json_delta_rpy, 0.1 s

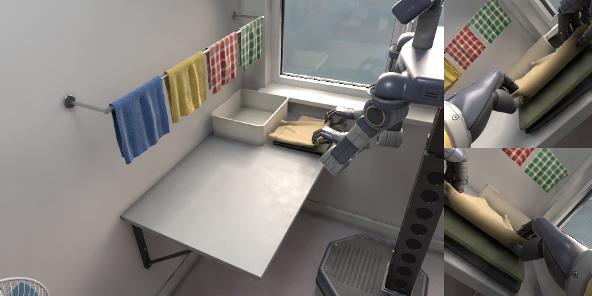R 382 -368 825, 63 6 -78, 77 11 63, 2, tips 18 45 121, 22 63 126, 5 61 125, -12 56 122, -27 56 109. L 383 -176 824, 62 -6 -78, -75 23 -62, 2, tips 16 -43 122, 17 -61 126, 4 -59 125, -12 -54 121, -28 -54 109. Base. Camera -2 1299 1808, 45 -70 -56, -86 -50 -7

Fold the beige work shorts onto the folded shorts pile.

{"right": {"position": {"x": -0.6, "y": 0.1, "z": -2.7}, "grip": 0.00}, "left": {"position": {"x": -0.4, "y": 0.0, "z": -3.2}, "grip": 0.00}}
